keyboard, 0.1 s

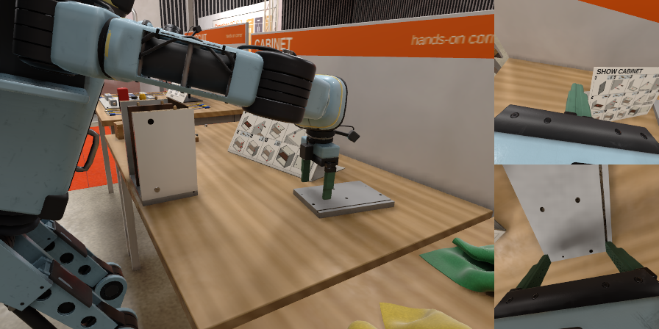R 180 325 762, -1 100 0, 30 0 -95, 104. L -115 53 1323, 79 50 35, 40 1 -91, 0. Base. Camera 1139, 0 33 94, 100 -1 0

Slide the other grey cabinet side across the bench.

R> f12 w1
